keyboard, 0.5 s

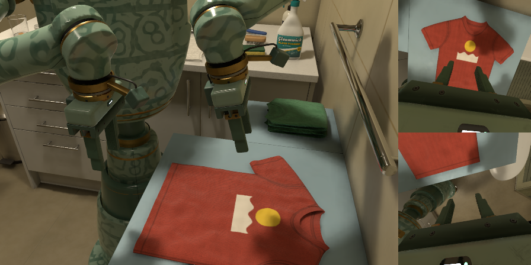R -165 370 483, 0 100 0, -22 0 -97, 50. L 83 353 514, 26 96 -5, -22 0 -98, 50. Base. Camera 539, 0 56 83, 100 0 0

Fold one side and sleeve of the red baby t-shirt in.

R> d36 f43 s18 L> d34 f48 s58 k1 l4
